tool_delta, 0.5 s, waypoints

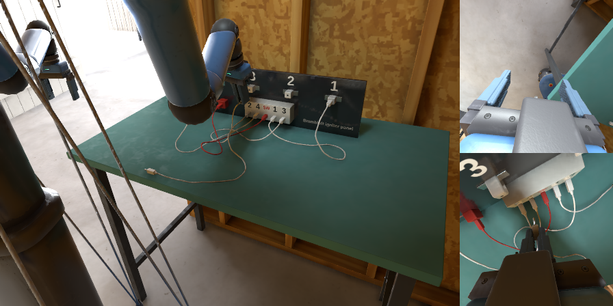R 13 415 991, 18 97 18, 71 0 -71, 11. L -638 415 1124, 0 100 0, 98 0 -21, 94. Base. Camera 546, -4 53 85, 100 7 0

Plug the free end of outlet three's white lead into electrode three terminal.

R538467506508500471489 L500500500 B500500500
